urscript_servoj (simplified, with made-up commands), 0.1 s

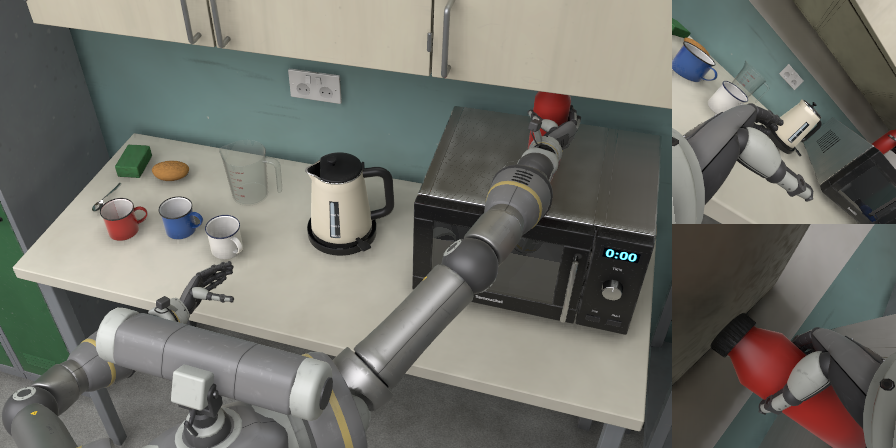R joints -7 116 -22 39 144 5 87, 512 -903 425, 96 -29 -1, -29 -96 -1, 65, tips 12 -1 105, 18 76 106, 4 75 106, -10 77 102, -23 79 90. L joints 88 18 -96 77 -132 -19 -64, 641 -177 146, -30 -95 1, -95 30 -4, 81, tips 13 11 103, 17 -89 104, 4 -90 105, -11 -90 103, -23 -86 87. Torso joints 218. Camera -548 60 1368, 68 -29 -67, -43 -90 -5
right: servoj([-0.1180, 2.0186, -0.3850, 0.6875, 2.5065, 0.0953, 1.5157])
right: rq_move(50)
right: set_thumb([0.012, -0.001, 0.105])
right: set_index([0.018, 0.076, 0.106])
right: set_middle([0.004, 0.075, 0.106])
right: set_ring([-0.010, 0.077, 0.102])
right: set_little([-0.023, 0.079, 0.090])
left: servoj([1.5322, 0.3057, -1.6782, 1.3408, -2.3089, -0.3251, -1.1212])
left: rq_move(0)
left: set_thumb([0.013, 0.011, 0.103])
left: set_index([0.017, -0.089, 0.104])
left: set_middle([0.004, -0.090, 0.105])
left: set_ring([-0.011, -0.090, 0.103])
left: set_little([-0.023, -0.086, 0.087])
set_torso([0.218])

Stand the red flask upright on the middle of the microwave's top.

right: servoj([-0.1197, 2.0149, -0.3782, 0.6841, 2.5026, 0.0920, 1.5148])
right: rq_move(97)
right: set_thumb([0.013, 0.023, 0.105])
right: set_index([0.018, 0.065, 0.107])
right: set_middle([0.004, 0.068, 0.105])
right: set_ring([-0.010, 0.072, 0.102])
right: set_little([-0.023, 0.077, 0.091])
left: servoj([1.5325, 0.3056, -1.6770, 1.3424, -2.3087, -0.3233, -1.1221])
left: set_thumb([0.013, 0.012, 0.103])
left: set_little([-0.024, -0.088, 0.086])
